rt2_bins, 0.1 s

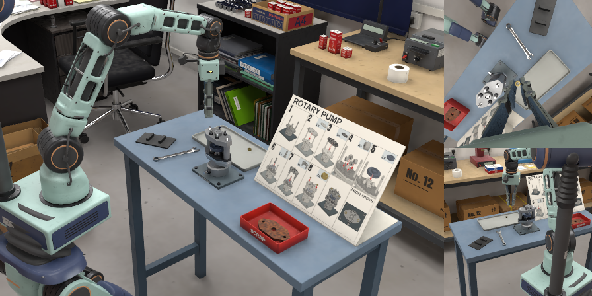R 526 -127 191, 1 0 -100, 73 68 1, 12. Base. Camera -782 -1147 981, 70 52 -49, 60 -80 2

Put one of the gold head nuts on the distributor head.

0 115 119 126 128 128 149 242 128 128 128
